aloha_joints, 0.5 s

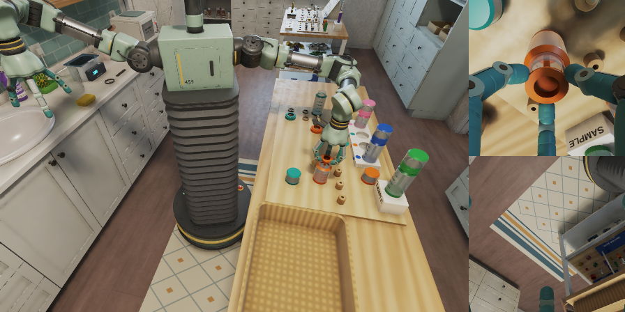R joints 6 117 10 107 -99 119 70, 321 -468 393, 0 0 -100, 0 100 0, 142, tips 0 -82 147, 71 41 147, -71 41 147. L joints 61 75 -60 106 -134 114 141, 410 456 138, 0 0 -100, -86 51 0, 38, tips 0 27 146, 23 -14 146, -24 -14 146. Torso joints 432. Base. Camera 1047 31 780, -73 8 -68, 12 99 0
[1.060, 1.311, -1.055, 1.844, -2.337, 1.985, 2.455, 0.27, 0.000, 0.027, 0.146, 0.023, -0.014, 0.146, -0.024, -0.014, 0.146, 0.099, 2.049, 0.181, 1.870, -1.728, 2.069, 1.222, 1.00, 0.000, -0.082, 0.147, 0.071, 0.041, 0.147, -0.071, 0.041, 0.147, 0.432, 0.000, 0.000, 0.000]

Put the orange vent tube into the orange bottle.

[1.017, 1.307, -1.054, 1.841, -2.333, 1.931, 2.482, 0.17, 0.000, 0.026, 0.146, 0.022, -0.013, 0.146, -0.023, -0.013, 0.146, 0.098, 2.049, 0.181, 1.870, -1.728, 2.069, 1.222, 1.00, 0.000, -0.082, 0.147, 0.071, 0.041, 0.147, -0.071, 0.041, 0.147, 0.432, 0.000, 0.000, 0.000]
